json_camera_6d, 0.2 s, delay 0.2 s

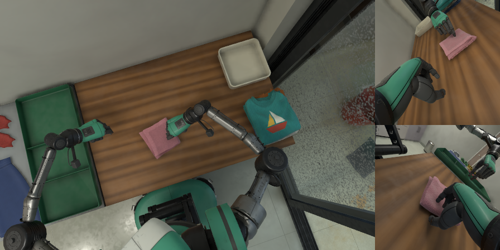R -58 45 1149, -19 29 94, -84 45 -31, 24, tips 15 19 124, 15 74 126, 6 43 75, -10 40 66, -21 39 60. L -348 44 1077, 8 13 99, -87 49 1, 18, tips 15 -24 125, 15 -70 126, 6 -43 75, -10 -41 66, -21 -39 60. Base. Camera 1164, 0 -17 -99
{"right": {"position": [-0.058, 0.045, 1.149], "rotation": [0.506, 0.848, -0.154, -0.841, 0.446, -0.308], "gripper": 0.024, "thumb": [0.015, 0.019, 0.124], "index": [0.015, 0.074, 0.126], "middle": [0.006, 0.043, 0.075], "ring": [-0.010, 0.040, 0.066], "little": [-0.021, 0.039, 0.060]}, "left": {"position": [-0.348, 0.044, 1.077], "rotation": [0.479, 0.864, -0.153, -0.874, 0.486, 0.010], "gripper": 0.018, "thumb": [0.015, -0.024, 0.125], "index": [0.015, -0.070, 0.126], "middle": [0.006, -0.043, 0.075], "ring": [-0.010, -0.041, 0.066], "little": [-0.021, -0.039, 0.060]}, "base": [0.000, 0.000, 0.000]}

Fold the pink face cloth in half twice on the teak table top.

{"right": {"position": [-0.063, 0.048, 1.149], "rotation": [0.507, 0.848, -0.155, -0.827, 0.427, -0.366], "gripper": 0.014, "thumb": [0.015, 0.025, 0.124], "index": [0.015, 0.065, 0.126], "middle": [0.006, 0.043, 0.075], "ring": [-0.010, 0.040, 0.066], "little": [-0.021, 0.039, 0.060]}, "left": {"position": [-0.348, 0.044, 1.077], "rotation": [0.479, 0.864, -0.153, -0.874, 0.486, 0.010], "gripper": 0.018, "thumb": [0.015, -0.023, 0.125], "index": [0.015, -0.070, 0.126], "middle": [0.006, -0.044, 0.074], "ring": [-0.010, -0.041, 0.066], "little": [-0.021, -0.039, 0.060]}, "base": [0.000, 0.000, 0.000]}
